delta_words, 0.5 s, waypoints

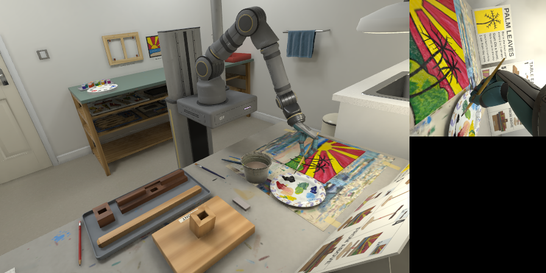R 324 474 725, -28 89 -37, 80 0 -60, 0, tips 13 35 105, 17 44 105, 3 46 106. Base. Camera 551, -4 45 89, 100 10 0

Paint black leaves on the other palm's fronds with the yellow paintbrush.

R left 8 down 19 near 11 cw 1t499505498i500498499m501495497 B500500500
